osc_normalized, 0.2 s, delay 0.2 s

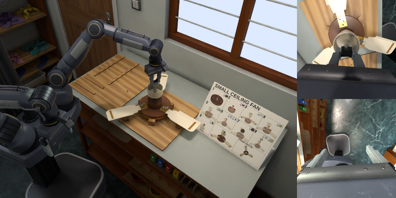R 395 -207 400, 0 0 -100, 0 -100 0, 110. L 538 418 257, -1 0 -100, -61 -79 0, 34. Base. Camera 948 -627 1201, -29 66 -69, 92 39 -1

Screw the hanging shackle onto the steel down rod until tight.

[0.000, 0.000, 0.000, 0.000, 0.000, 0.000, -1.00, 0.005, -0.004, -0.001, 0.000, -0.005, -0.067, 0.19, 0.000, 0.000, 0.000]
